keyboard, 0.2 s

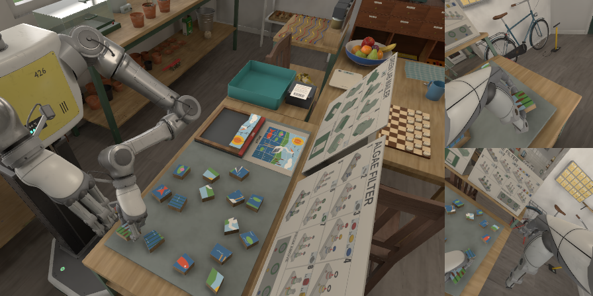R -272 492 320, 0 100 0, 89 0 -46, 104, tips 9 -10 133, 25 112 135, 7 113 135, -11 113 131. L -282 788 429, -21 96 -18, -65 0 76, 26, tips 15 -20 123, 17 -78 123, 7 -47 71, -11 -45 62. Base. Camera 835, 1 70 71, 100 -1 0

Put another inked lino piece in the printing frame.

L> d7 r17 w11 e1 x15 middle 0 -1 -1 ring 0 0 -1
